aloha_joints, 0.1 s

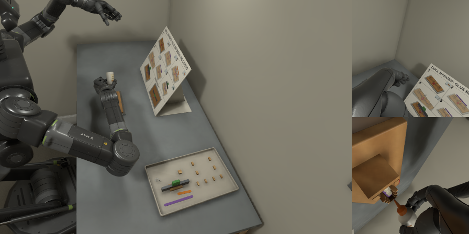R joints 68 38 -82 120 61 -18 -102, 441 85 87, 73 68 -7, -66 67 -35, 30, tips 16 22 125, 24 67 126, 6 68 126, -10 43 56, -22 42 51. L joints 80 55 -31 120 59 -89 106, 542 229 330, 46 -65 -61, -78 -63 7, 96, tips 15 12 123, 21 -106 124, 4 -106 125, -13 -107 122, -28 -104 102. Torso joints 179. Base. Camera 151 -847 818, 44 55 -71, 84 -54 9
[1.393, 0.963, -0.542, 2.102, 1.029, -1.560, 1.854, 1.00, 0.015, 0.012, 0.123, 0.021, -0.106, 0.124, 0.004, -0.106, 0.125, -0.013, -0.107, 0.122, -0.028, -0.104, 0.102, 1.191, 0.657, -1.423, 2.088, 1.067, -0.310, -1.784, 0.32, 0.016, 0.022, 0.125, 0.024, 0.067, 0.126, 0.006, 0.068, 0.126, -0.010, 0.043, 0.056, -0.022, 0.042, 0.051, 0.179, 0.000, 0.000, 0.000]

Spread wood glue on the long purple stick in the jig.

[1.393, 0.963, -0.543, 2.101, 1.028, -1.560, 1.854, 1.00, 0.015, 0.012, 0.123, 0.021, -0.106, 0.124, 0.004, -0.106, 0.125, -0.013, -0.107, 0.122, -0.028, -0.104, 0.102, 1.202, 0.668, -1.416, 2.105, 1.074, -0.320, -1.774, 0.16, 0.016, 0.034, 0.123, 0.023, 0.062, 0.125, 0.007, 0.063, 0.125, -0.010, 0.043, 0.056, -0.021, 0.042, 0.051, 0.179, 0.000, 0.000, 0.000]
